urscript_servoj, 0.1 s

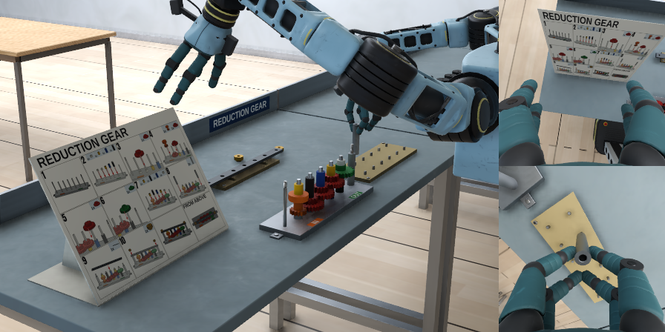R joints 104 55 -112 87 98 -80 59, 523 -323 116, 0 0 -100, 87 -50 0, 12, tips 19 -13 131, 19 15 131, -19 6 127, -19 -6 128. L joints -7 111 33 90 -76 87 -71, 488 465 402, 47 6 -88, 13 -99 0, 112, tips 19 66 131, 19 -66 131, -19 -66 131, -19 66 131. Torso joints 708. Base. Camera -375 1531 733, 53 -78 -34, -83 -56 0
servoj([1.8077, 0.9684, -1.9522, 1.5201, 1.7158, -1.3889, 1.0381]) # right
rq_move(228) # right
set_thumb([0.019, -0.013, 0.131]) # right
set_index([0.019, 0.015, 0.131]) # right
set_middle([-0.019, 0.006, 0.127]) # right
set_ring([-0.019, -0.006, 0.128]) # right
servoj([-0.1256, 1.9439, 0.5777, 1.5737, -1.3296, 1.5154, -1.2439]) # left
rq_move(0) # left
set_thumb([0.019, 0.066, 0.131]) # left
set_index([0.019, -0.066, 0.131]) # left
set_middle([-0.019, -0.066, 0.131]) # left
set_ring([-0.019, 0.066, 0.131]) # left
set_torso([0.708])
set_base([0.000, 0.000, 0.0000])

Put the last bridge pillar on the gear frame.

servoj([1.8081, 0.9687, -1.9521, 1.5210, 1.7156, -1.3889, 1.0386]) # right
rq_move(255) # right
set_thumb([0.019, 0.001, 0.125]) # right
set_index([0.019, -0.009, 0.120]) # right
set_middle([-0.019, -0.005, 0.122]) # right
set_ring([-0.019, 0.007, 0.121]) # right
servoj([-0.1248, 1.9432, 0.5776, 1.5742, -1.3300, 1.5158, -1.2438]) # left
set_base([0.000, -0.001, 0.0029])
